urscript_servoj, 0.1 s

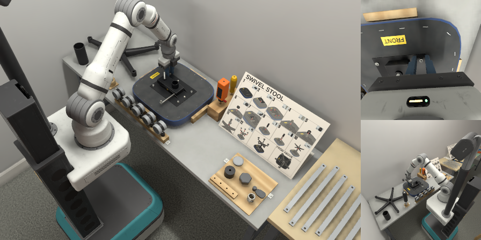R joints -14 48 98 -1 34 -76, 608 136 753, 1 0 -100, 100 1 1, 22. Torso joints 454. Base. Camera -239 -814 1965, 43 44 -79, 72 -70 0
servoj([-0.2451, 0.8432, 1.7043, -0.0122, 0.5850, -1.3300])
rq_move(205)
set_torso([0.454])
set_base([0.000, 0.000, 0.0000])

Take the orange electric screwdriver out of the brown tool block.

servoj([-0.2449, 0.8360, 1.7055, -0.0114, 0.5908, -1.3309])
set_base([0.000, 0.000, -0.0001])
